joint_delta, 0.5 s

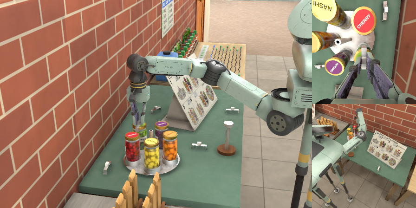R joints 34 109 -82 73 -74 102 -44, 810 51 158, 0 0 -100, 100 -6 0, 13. Torso joints 616. Base. Camera 423 1407 848, 21 -89 -40, -98 -22 -1

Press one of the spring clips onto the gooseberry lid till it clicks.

R502498500504499498496513 B500500500
